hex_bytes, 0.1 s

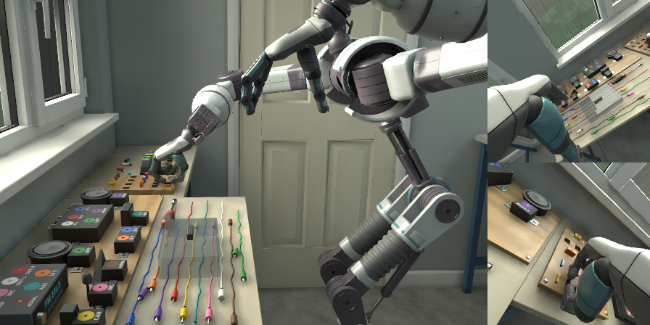R -256 464 1523, -5 99 9, -100 -5 3, 3, tips 24 40 133, 27 73 135, 9 54 91. L 85 118 921, 0 100 0, 100 0 -1, 119, tips 22 14 152, 30 -130 154, 6 -130 154. Base. Camera 487, 0 25 97, 100 0 0

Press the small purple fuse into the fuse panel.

7F78007D9800800800FF37F98137F88008008008008017EF800800800800800800000800800800800800800800800800800800800
